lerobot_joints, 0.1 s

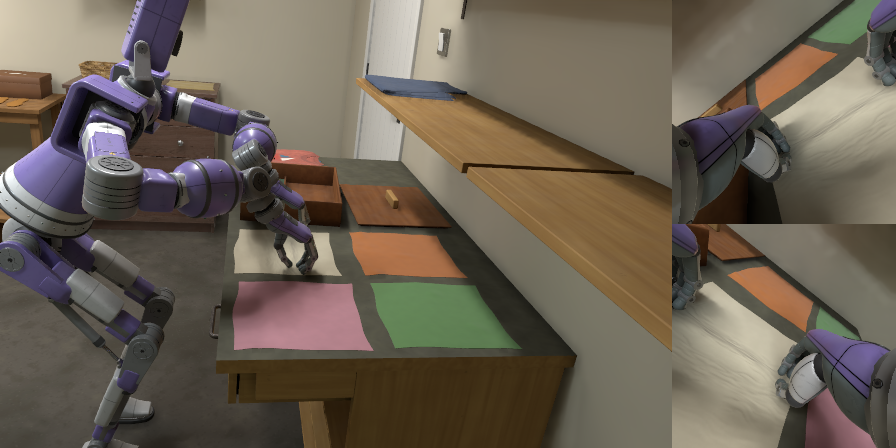R joints 99 78 -76 119 54 -57 49, 508 -308 13, -1 0 -100, 100 3 -1, 10, tips 17 41 119, 21 63 123, 4 68 123, -12 71 122. L joints 112 4 -91 98 41 -94 95, 504 -117 12, 1 0 -100, -100 -3 -1, 7, tips 17 -43 119, 20 -62 123, 4 -68 123, -12 -71 121. Torso joints 312. Base. Camera 436 -1433 585, 13 92 -38, 99 -11 9
{"right_j1.pos": 99.5, "right_j2.pos": 78.2, "right_j3.pos": -76.5, "right_j4.pos": 119.3, "right_j5.pos": 53.7, "right_j6.pos": -56.6, "right_j7.pos": 49.1, "right_grip.pos": 10, "right_thumb_x.pos": 17.0, "right_thumb_y.pos": 40.6, "right_thumb_z.pos": 119.2, "right_index_x.pos": 20.9, "right_index_y.pos": 63.0, "right_index_z.pos": 122.9, "right_middle_x.pos": 3.9, "right_middle_y.pos": 67.7, "right_middle_z.pos": 122.9, "right_ring_x.pos": -12.3, "right_ring_y.pos": 70.6, "right_ring_z.pos": 121.6, "left_j1.pos": 111.8, "left_j2.pos": 3.8, "left_j3.pos": -90.8, "left_j4.pos": 98.2, "left_j5.pos": 40.7, "left_j6.pos": -93.9, "left_j7.pos": 94.7, "left_grip.pos": 7, "left_thumb_x.pos": 16.6, "left_thumb_y.pos": -43.1, "left_thumb_z.pos": 118.7, "left_index_x.pos": 20.5, "left_index_y.pos": -61.7, "left_index_z.pos": 122.7, "left_middle_x.pos": 4.0, "left_middle_y.pos": -67.6, "left_middle_z.pos": 123.1, "left_ring_x.pos": -12.4, "left_ring_y.pos": -70.7, "left_ring_z.pos": 121.5, "t1.pos": 312.3, "forward.pos": 0.0, "left.pos": 0.0, "turn_left.pos": 0.0}

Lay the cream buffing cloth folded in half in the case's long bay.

{"right_j1.pos": 99.4, "right_j2.pos": 78.0, "right_j3.pos": -76.4, "right_j4.pos": 119.0, "right_j5.pos": 53.8, "right_j6.pos": -56.5, "right_j7.pos": 49.0, "right_grip.pos": 40, "right_thumb_x.pos": 15.1, "right_thumb_y.pos": 21.3, "right_thumb_z.pos": 123.9, "right_index_x.pos": 20.9, "right_index_y.pos": 76.0, "right_index_z.pos": 125.9, "right_middle_x.pos": 3.9, "right_middle_y.pos": 73.7, "right_middle_z.pos": 125.9, "right_ring_x.pos": -12.3, "right_ring_y.pos": 72.9, "right_ring_z.pos": 121.6, "left_j1.pos": 111.8, "left_j2.pos": 3.8, "left_j3.pos": -90.8, "left_j4.pos": 98.0, "left_j5.pos": 40.7, "left_j6.pos": -93.7, "left_j7.pos": 94.5, "left_grip.pos": 39, "left_thumb_x.pos": 15.0, "left_thumb_y.pos": -21.4, "left_thumb_z.pos": 124.7, "left_index_x.pos": 21.0, "left_index_y.pos": -73.0, "left_index_z.pos": 125.5, "left_middle_x.pos": 3.9, "left_middle_y.pos": -72.9, "left_middle_z.pos": 125.2, "left_ring_x.pos": -12.4, "left_ring_y.pos": -72.9, "left_ring_z.pos": 121.5, "t1.pos": 312.2, "forward.pos": -0.1, "left.pos": 0.1, "turn_left.pos": 0.0}
